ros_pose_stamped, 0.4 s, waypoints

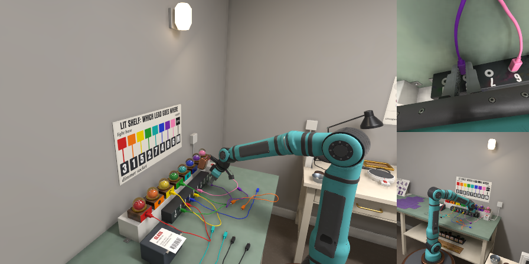R 674 -29 35, 44 12 -89, -28 96 0, 12. Camera 6 828 681, 64 -71 -29, -74 -67 1
pose: {position: {x: 0.6738, y: -0.0294, z: 0.0349}, orientation: {x: -0.136, y: 0.963, z: 0.031, w: 0.231}}
gripper: {position: 0.0118}

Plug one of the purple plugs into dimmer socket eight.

pose: {position: {x: 0.6871, y: -0.0257, z: 0.0347}, orientation: {x: -0.136, y: 0.963, z: 0.031, w: 0.231}}
gripper: {position: 0.0000}
